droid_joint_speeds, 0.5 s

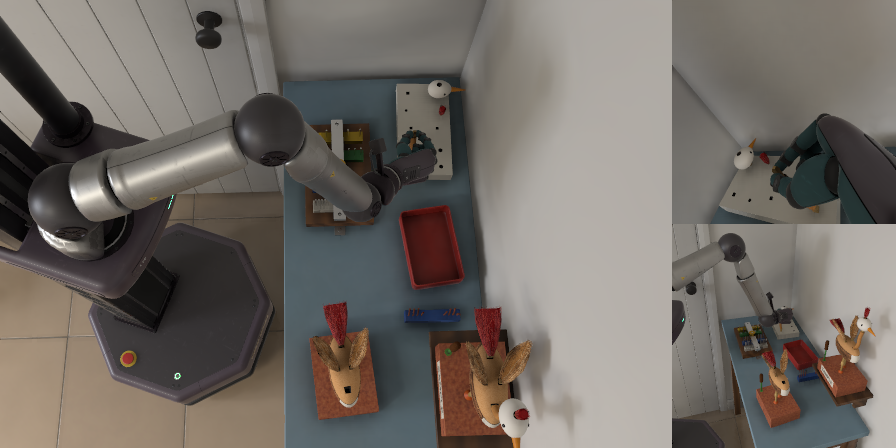R joints -29 70 -3 87 -47 -50 90, 534 425 938, -24 82 -51, 96 29 1, 0, tips 15 37 124, 16 53 125, 7 43 69, -9 40 61, -21 40 55. Torso joints 814. Base. Camera 569 -197 2178, -10 29 -95, 95 32 0

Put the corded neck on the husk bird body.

[0.01, -0.21, 0.01, 0.13, -0.05, 0.06, 0.06, 0.99, 0.000, -0.003, 0.000, 0.000, 0.000, 0.000, 0.000, 0.000, -0.010, -0.002, 0.001, -0.009, -0.002, 0.002, -0.008, 0.000, 0.000, 0.000, 0.000]
